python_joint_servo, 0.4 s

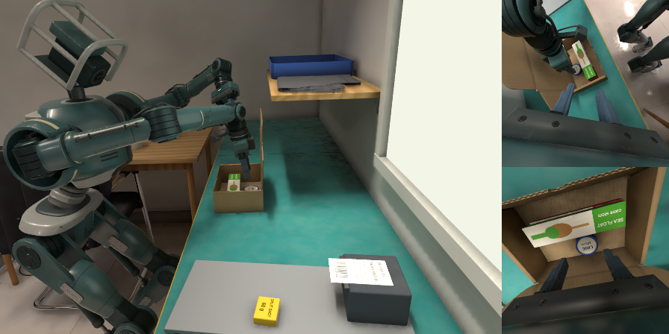R joints 102 -16 -104 55 -79 79 -120, 499 149 90, 16 2 -99, -16 99 -1, 67. L joints 87 78 -59 107 120 -89 94, 407 294 242, 18 -55 -82, -80 41 -45, 40. Torso joints 253. Base. Camera 707 -949 539, -16 92 -36, 99 16 -4
right.servo_j([1.782, -0.280, -1.814, 0.956, -1.375, 1.373, -2.091])
right.gripper.move(0.067)
left.servo_j([1.514, 1.357, -1.024, 1.871, 2.100, -1.555, 1.632])
left.gripper.move(0.040)
torso.move(0.253)
base.move(0.000, 0.000, 0.000)

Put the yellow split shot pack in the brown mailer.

right.servo_j([1.893, -0.016, -1.838, 1.292, -1.349, 1.380, -1.802])
right.gripper.move(0.064)
